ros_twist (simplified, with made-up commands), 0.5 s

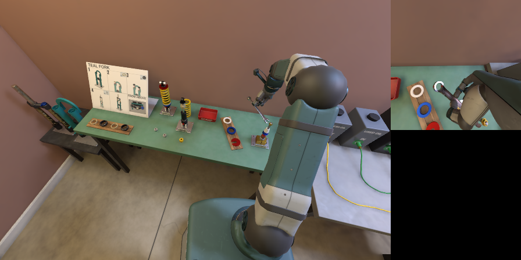R 624 -112 206, -21 47 -85, 51 -69 -51, 1, tips 18 34 107, 19 55 108, 7 45 63. Base. Camera 14 176 798, 60 3 -80, 4 -100 0

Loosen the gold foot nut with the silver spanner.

twist: {linear: {x: -0.010, y: -0.012, z: 0.004}, angular: {x: 0.00, y: 0.00, z: 0.00}}
gripper: {position: 0.000}
thumb: {thumb_x: 0.000, thumb_y: 0.000, thumb_z: 0.000}
index: {index_x: 0.000, index_y: 0.000, index_z: 0.000}
middle: {middle_x: 0.000, middle_y: 0.000, middle_z: 0.000}
cmd_vel: {linear: {x: 0.000, y: 0.000}, angular: {z: 0.000}}
